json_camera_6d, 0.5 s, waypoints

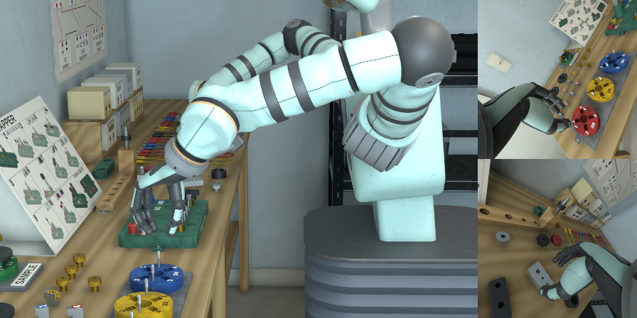R -141 -5 2108, 2 97 25, -52 -20 83, 47, tips 13 9 104, 20 69 106, 5 70 105. L -116 102 1181, 1 97 26, 91 9 -39, 19, tips 13 -23 105, 20 -55 105, 5 -55 105. Base. Camera 617, -1 -97 -26
{"right": {"position": [-0.141, -0.005, 2.108], "rotation": [-0.855, 0.143, -0.498, -0.518, -0.203, 0.831], "gripper": 0.047, "thumb": [0.013, 0.009, 0.104], "index": [0.020, 0.069, 0.106], "middle": [0.005, 0.070, 0.105]}, "left": {"position": [-0.116, 0.102, 1.181], "rotation": [0.404, -0.238, 0.883, 0.915, 0.094, -0.393], "gripper": 0.019, "thumb": [0.013, -0.023, 0.105], "index": [0.020, -0.055, 0.105], "middle": [0.005, -0.055, 0.105]}, "base": [0.000, 0.000, 0.000]}

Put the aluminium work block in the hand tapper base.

{"right": {"position": [-0.143, 0.017, 2.135], "rotation": [-0.938, 0.104, -0.331, -0.347, -0.237, 0.907], "gripper": 0.048, "thumb": [0.013, 0.009, 0.104], "index": [0.020, 0.069, 0.106], "middle": [0.005, 0.070, 0.105]}, "left": {"position": [-0.115, 0.102, 1.181], "rotation": [0.412, -0.237, 0.880, 0.911, 0.097, -0.401], "gripper": 0.019, "thumb": [0.013, -0.023, 0.105], "index": [0.020, -0.055, 0.105], "middle": [0.005, -0.056, 0.105]}, "base": [0.000, 0.001, 0.000]}
